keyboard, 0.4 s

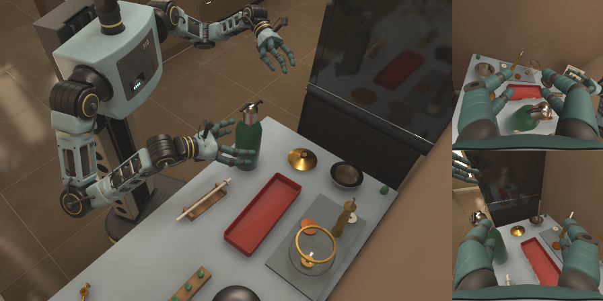R 33 700 629, 88 28 39, 41 0 -91, 112, tips 19 -64 131, 19 64 131, -19 64 131, -19 -64 131. L 178 649 914, 37 30 -88, -72 -51 -47, 44, tips 19 29 131, 19 -31 131, -19 -31 131, -19 31 131. Base. Camera 1041, 0 76 65, 100 0 0

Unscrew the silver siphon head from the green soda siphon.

R> a17 f77 w48 q7 l1 x1 L> a1 r4 s17 i3 q11 j11 z5 thumb 0 9 1 index 0 -12 2 middle 0 -12 2 ring 0 12 2
